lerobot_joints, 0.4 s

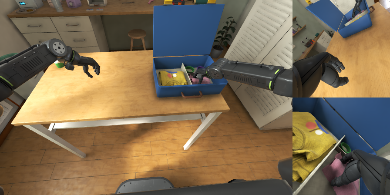R joints 89 53 -115 77 68 -32 43, 634 -351 23, 2 0 -100, 100 -1 2, 58, tips 13 9 107, 18 77 107, 3 82 106, -11 80 102, -23 80 90. L joints 81 44 -83 68 104 -56 -34, 640 229 111, 0 -1 -100, -63 78 0, 22, tips 12 -22 105, 18 -56 106, 3 -56 105, -11 -57 102, -23 -59 92. Torso joints 676. Base. Camera 129 -6 539, 62 -5 -79, -8 -100 0
{"right_j1.pos": 89.2, "right_j2.pos": 53.2, "right_j3.pos": -115.0, "right_j4.pos": 77.4, "right_j5.pos": 67.6, "right_j6.pos": -32.1, "right_j7.pos": 43.1, "right_grip.pos": 72, "right_thumb_x.pos": 13.0, "right_thumb_y.pos": 9.0, "right_thumb_z.pos": 106.8, "right_index_x.pos": 17.7, "right_index_y.pos": 77.3, "right_index_z.pos": 106.8, "right_middle_x.pos": 3.5, "right_middle_y.pos": 82.0, "right_middle_z.pos": 106.0, "right_ring_x.pos": -10.6, "right_ring_y.pos": 79.7, "right_ring_z.pos": 102.3, "right_little_x.pos": -22.8, "right_little_y.pos": 80.0, "right_little_z.pos": 89.8, "left_j1.pos": 80.8, "left_j2.pos": 44.2, "left_j3.pos": -82.8, "left_j4.pos": 68.2, "left_j5.pos": 103.5, "left_j6.pos": -55.9, "left_j7.pos": -34.0, "left_grip.pos": 27, "left_thumb_x.pos": 12.2, "left_thumb_y.pos": -22.1, "left_thumb_z.pos": 104.6, "left_index_x.pos": 17.8, "left_index_y.pos": -56.1, "left_index_z.pos": 105.5, "left_middle_x.pos": 3.0, "left_middle_y.pos": -56.4, "left_middle_z.pos": 105.3, "left_ring_x.pos": -10.6, "left_ring_y.pos": -56.8, "left_ring_z.pos": 102.4, "left_little_x.pos": -23.1, "left_little_y.pos": -58.8, "left_little_z.pos": 91.7, "t1.pos": 675.6, "forward.pos": 0.0, "left.pos": 0.0, "turn_left.pos": 0.0}

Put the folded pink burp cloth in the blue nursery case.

{"right_j1.pos": 89.5, "right_j2.pos": 52.9, "right_j3.pos": -115.1, "right_j4.pos": 76.9, "right_j5.pos": 69.8, "right_j6.pos": -32.8, "right_j7.pos": 41.3, "right_grip.pos": 81, "right_thumb_x.pos": 13.0, "right_thumb_y.pos": 2.8, "right_thumb_z.pos": 105.8, "right_index_x.pos": 17.7, "right_index_y.pos": 78.3, "right_index_z.pos": 105.8, "right_middle_x.pos": 3.5, "right_middle_y.pos": 83.0, "right_middle_z.pos": 105.0, "right_ring_x.pos": -10.6, "right_ring_y.pos": 78.7, "right_ring_z.pos": 102.3, "right_little_x.pos": -22.7, "right_little_y.pos": 78.4, "right_little_z.pos": 90.6, "left_j1.pos": 80.8, "left_j2.pos": 44.2, "left_j3.pos": -82.8, "left_j4.pos": 68.2, "left_j5.pos": 103.5, "left_j6.pos": -55.9, "left_j7.pos": -34.0, "left_grip.pos": 27, "left_thumb_x.pos": 12.3, "left_thumb_y.pos": -22.0, "left_thumb_z.pos": 104.6, "left_index_x.pos": 17.8, "left_index_y.pos": -55.4, "left_index_z.pos": 105.5, "left_middle_x.pos": 3.0, "left_middle_y.pos": -56.5, "left_middle_z.pos": 105.3, "left_ring_x.pos": -10.6, "left_ring_y.pos": -56.8, "left_ring_z.pos": 102.4, "left_little_x.pos": -23.0, "left_little_y.pos": -58.2, "left_little_z.pos": 91.8, "t1.pos": 675.5, "forward.pos": -0.1, "left.pos": 0.1, "turn_left.pos": 0.0}
